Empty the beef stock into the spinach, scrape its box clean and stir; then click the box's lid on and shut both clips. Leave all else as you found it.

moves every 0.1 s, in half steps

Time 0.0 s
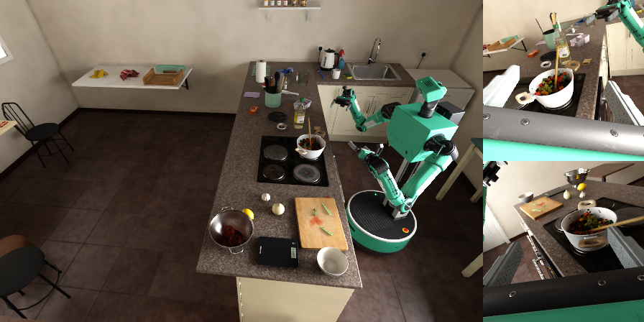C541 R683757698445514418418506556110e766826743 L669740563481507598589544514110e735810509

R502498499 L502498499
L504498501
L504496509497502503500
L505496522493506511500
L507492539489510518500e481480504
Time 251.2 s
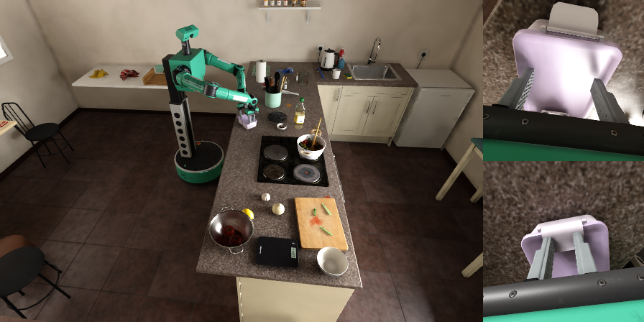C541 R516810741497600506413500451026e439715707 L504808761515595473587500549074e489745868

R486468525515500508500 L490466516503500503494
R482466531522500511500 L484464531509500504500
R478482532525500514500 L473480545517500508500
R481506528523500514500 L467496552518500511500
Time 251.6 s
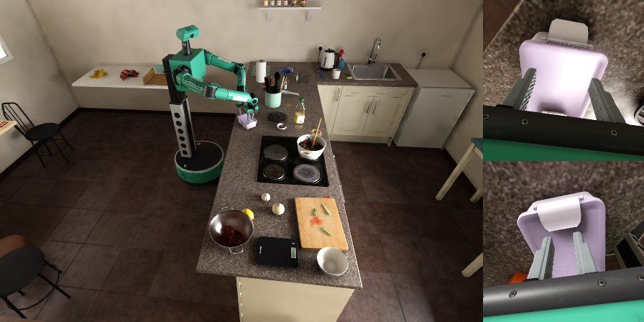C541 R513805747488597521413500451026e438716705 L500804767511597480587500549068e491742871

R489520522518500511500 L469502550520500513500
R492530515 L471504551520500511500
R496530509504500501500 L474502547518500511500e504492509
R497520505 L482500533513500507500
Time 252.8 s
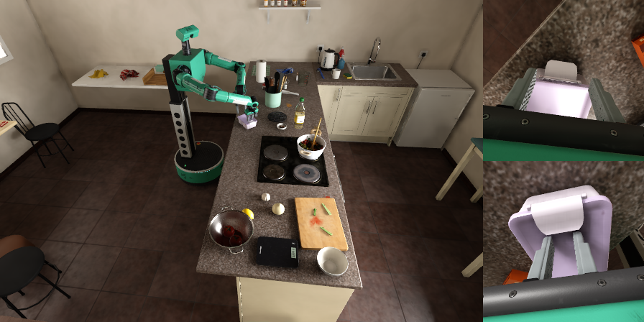C541 R512810749485595527413500451026e438722706 L494805778503600494587500549068e492741874

hold
hold
hold
hold
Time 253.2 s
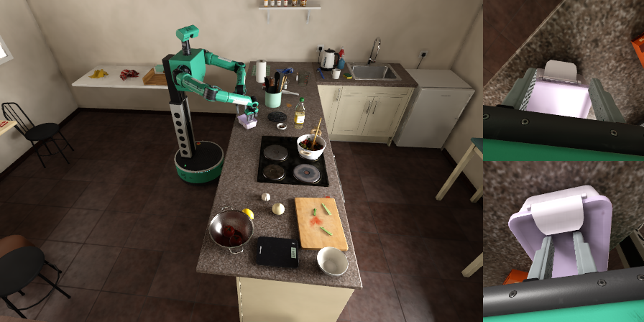C541 R512810749485595527413500451026e438722706 L494805778503600494587500549068e492741874

hold
hold
hold
L497518505495500497500
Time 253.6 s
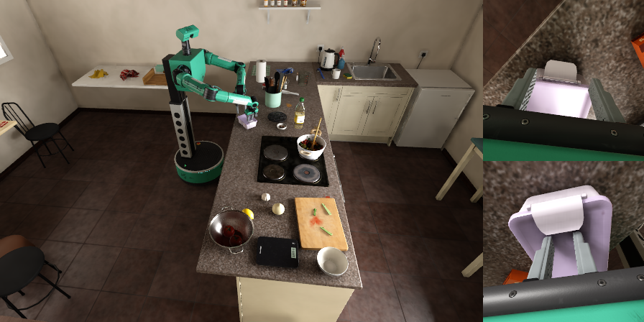C541 R512810749485595527413500451026e438722706 L494805778503600494587500549068e492741874

L494538509491500496500
L493550513489500495500
L496548509487500493500
L501546496484500490500
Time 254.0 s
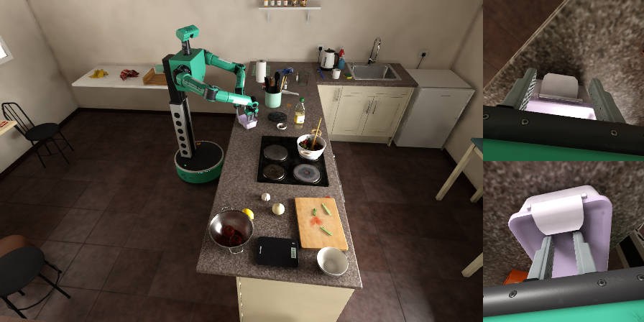C541 R512810749485595527413500451026e438722706 L493815779508599486587500549068e492746879

L508540485480500489500
L507522487485500492500
hold
hold
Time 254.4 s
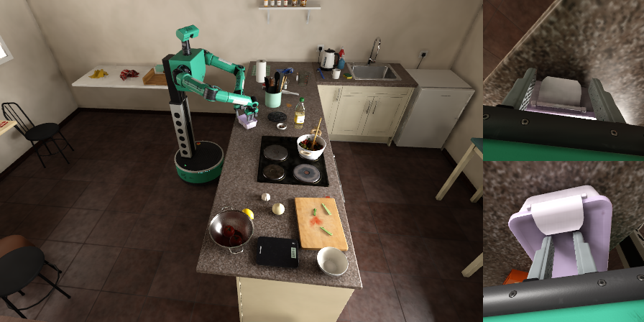C541 R512810749485595527413500451026e438722706 L495819777512597478587500549068e491751881

hold
hold
hold
L500500498500500500497
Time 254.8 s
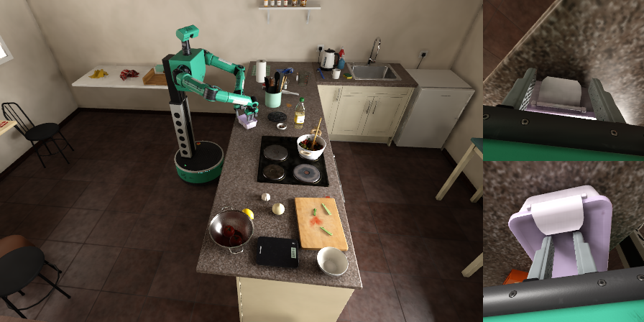C541 R512810749485595527413500451026e438722706 L495819777512597478587500549068e491751881

L503500497500500500496
L500498498500500500497
L500498500
L500498502498500500497
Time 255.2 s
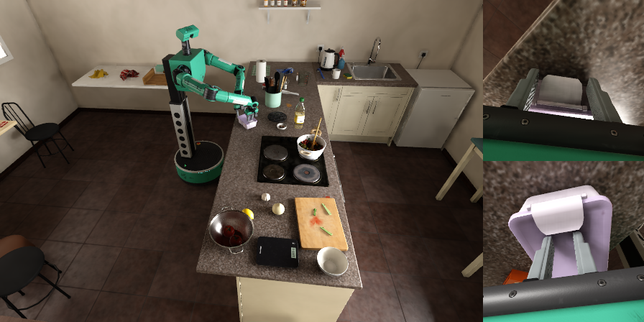C541 R512810749485595527413500451026e438722706 L495819776512597478587500549059e491751881

hold
L500500502500500500497
hold
L500498502500500500497
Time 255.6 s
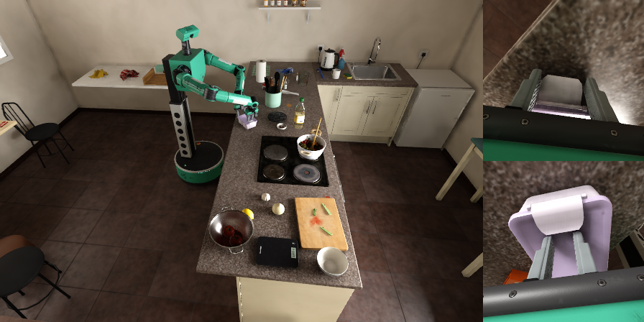C541 R512810749485595527413500451026e438722706 L495819776512597477587500549056e491751881

L500498502
L500498502500500500497
hold
L499496504
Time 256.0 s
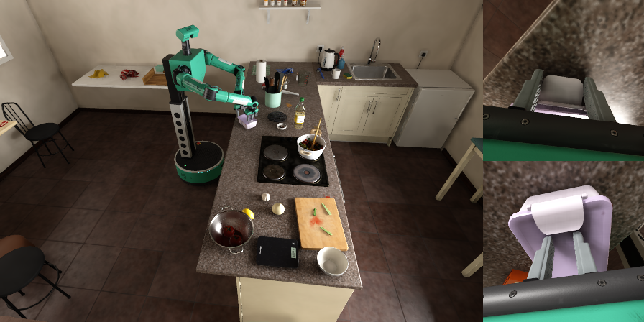C541 R512810749485595527413500451026e438722706 L495819776512597478587500549052e491751881

L495492511502500500500
L491484519505500503500
L489478518507500504500e507478504
L492474515505500503500e506480499
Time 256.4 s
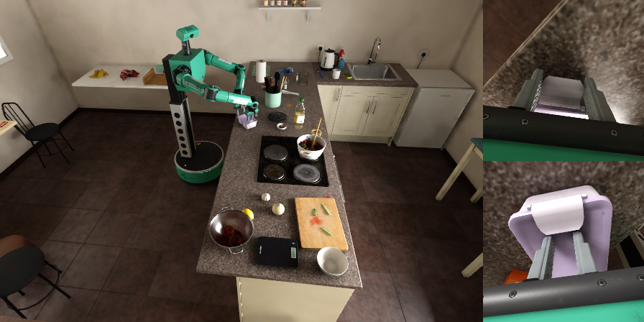C541 R512810749485595527413500451026e438722706 L493816779510598481587500549052e491749881

L494472509505500503500e505482497
L497472505505500503500
L500472502505500503500
L500476498506500501500
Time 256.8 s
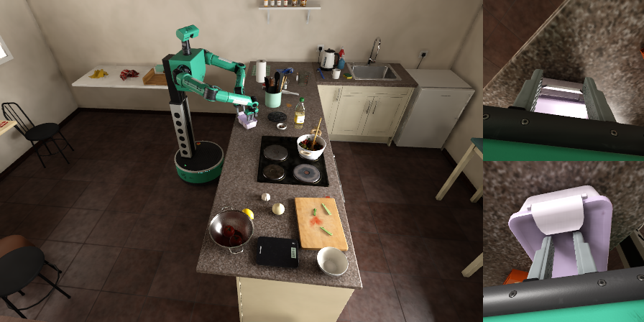C541 R512810749485595527413500451026e438721706 L493811779508599485587500549052e492745881

L500486498
L498494500500502500500
L500496502
hold
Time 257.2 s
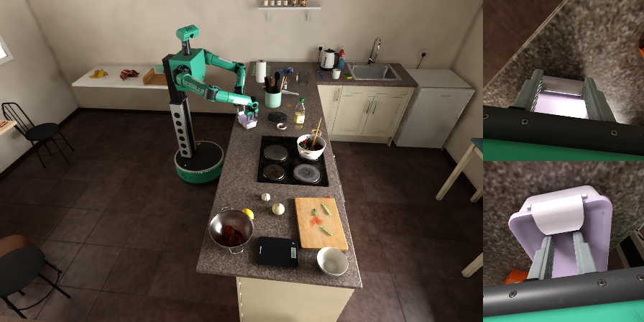C541 R512810749485595527413500451026e438722706 L493810779507599486588500548052e492744879

hold
hold
hold
hold
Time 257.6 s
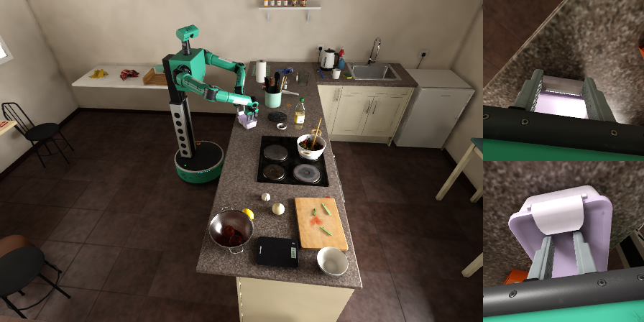C541 R512810749485595527413500451026e438722706 L493810779507599486588500548052e492744879

L498498501500500500510
hold
L497496505
L489492520507500504500
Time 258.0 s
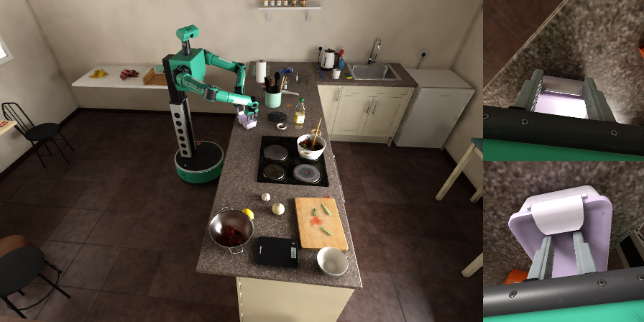C541 R512810749485595528413500450026e438722706 L493810779507599487588500548052e492744879

L482486533515500508500
L483488529513500507490
L495494513505500503464
L500500502
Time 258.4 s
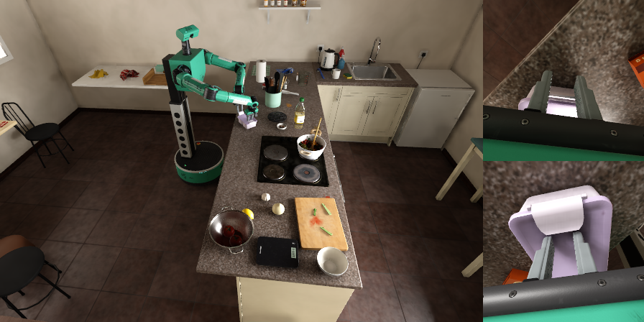C541 R512810750485595528413501451026e439722706 L491808784503600494588500548026e493743880

hold
L500498498
L510492486
L518484469
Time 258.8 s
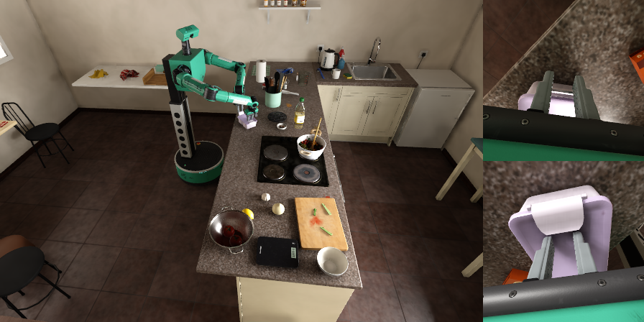C541 R512810750485595528413500451026e439722706 L492807782503600494588500548026e493743879

L522484460
L523490456
L522500458
L522508462
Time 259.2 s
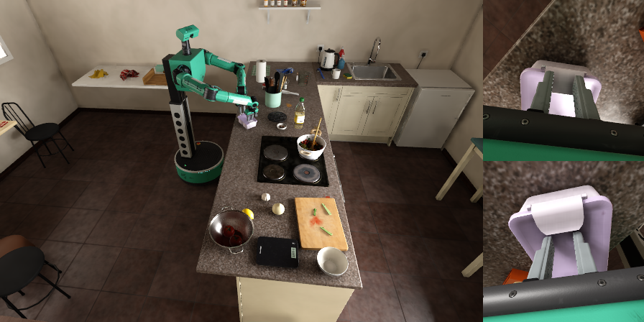C541 R512810750485595528413501451026e439722706 L497806772503600494588500548026e491742870

L515518473
L510522486
L503516497
hold
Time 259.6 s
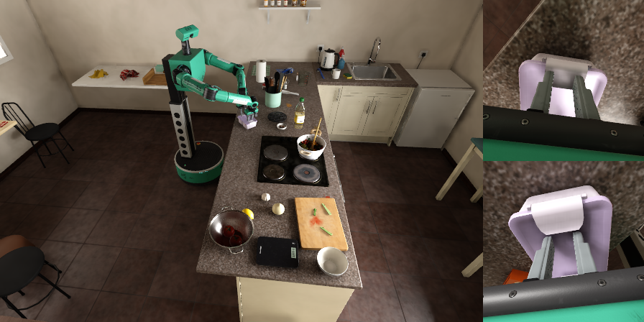C541 R512810749485595527413501451026e439722706 L498808770503600494588500548026e489743865

hold
hold
hold
hold
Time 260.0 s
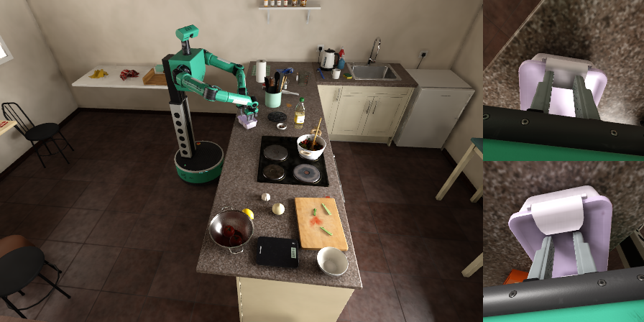C541 R512810749485595527413501451026e439722706 L498808770503600494588500548026e489743865

hold
R499472496500500500540 L501482502500500500540e505484505
R503436486498500500540 L499448506498500500540
R516416467497500497540 L489424520493500496536
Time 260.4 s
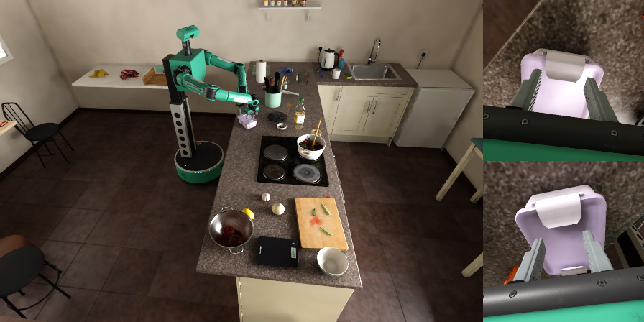C541 R514803747485595526413500451060e437719705 L499802770504600493588500548065e490740866

R524422452496500499521e503466505 L477422538489500493500
R531428442494500499500e508472510 L472428547487500493500
R535434439495500497500e511476513 L474434547485500492500
R536440437495500497500 L477438546485500492500
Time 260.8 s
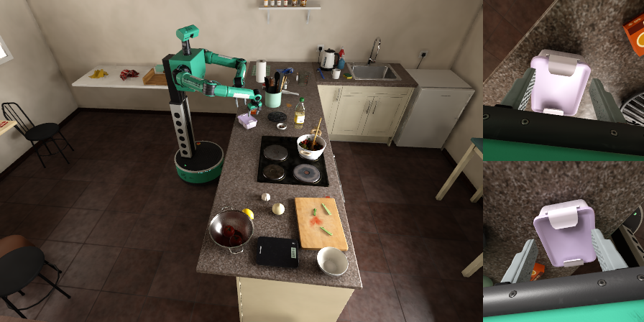C541 R520789734487596524413501451070e437712705 L493788779509598483588500548070e495734879

R535442441495500497500 L478440542487500493500
R519462463 L483460527493500496500
R505484489
hold
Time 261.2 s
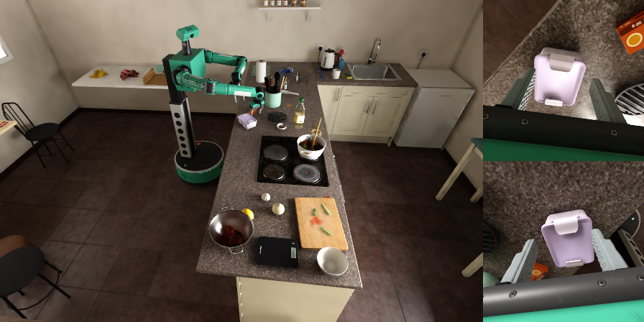C541 R524782727488597522413500451070e439709707 L491781783512597479588500548070e497731887

R498498501
hold
hold
R497496505 L497498505
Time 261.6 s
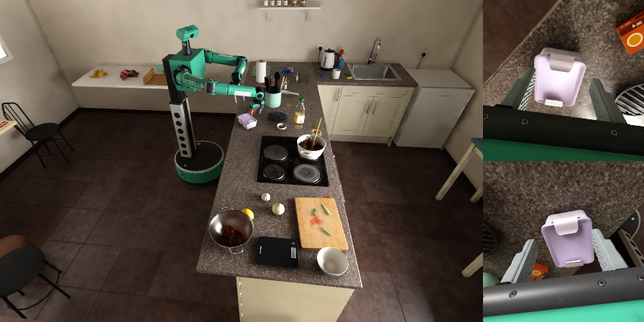C541 R524782727488597522413500451070e439709707 L491781783512597479588500548070e497731887

R496496507
hold
hold
hold
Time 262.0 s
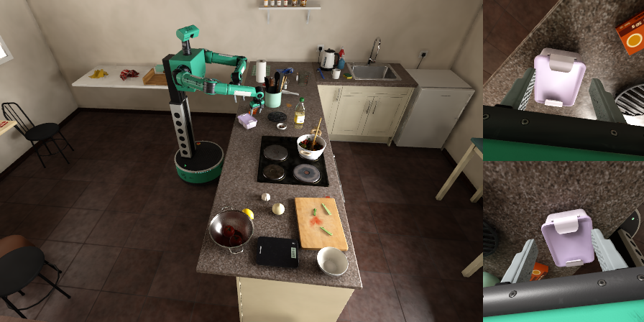C541 R524782728488597522413500451070e439709707 L491781783512597479588500548070e497731888

hold
hold
hold
hold
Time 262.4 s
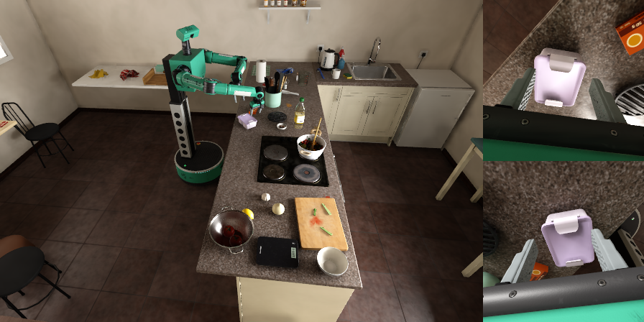C541 R524782728488597522413500451070e439709707 L491781783512597479588500548070e497731888

hold
hold
hold
hold
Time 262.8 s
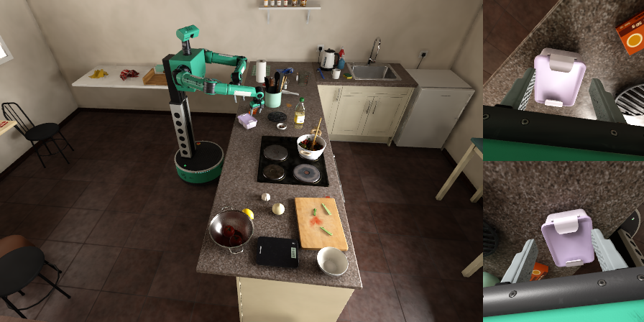C541 R524782728488597522413500451070e439709707 L491781783512597479588500548070e497731888

hold
hold
hold
hold
